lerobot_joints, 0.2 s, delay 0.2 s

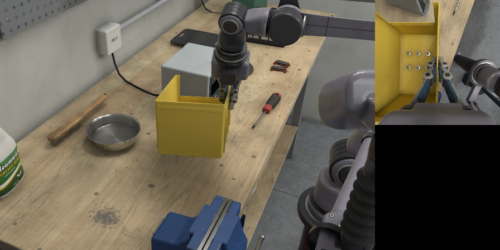R joints -8 -21 91 -17 88 -97, 292 -32 1098, 7 -29 -95, -96 -26 1, 2. Camera 40 770 1599, 33 -75 -56, -91 -42 2
{"j1.pos": -7.7, "j2.pos": -20.9, "j3.pos": 91.4, "j4.pos": -17.3, "j5.pos": 88.1, "j6.pos": -97.4, "grip.pos": 2}

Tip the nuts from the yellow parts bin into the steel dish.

{"j1.pos": -2.4, "j2.pos": -8.8, "j3.pos": 89.1, "j4.pos": -6.5, "j5.pos": 91.8, "j6.pos": -89.9, "grip.pos": 0}
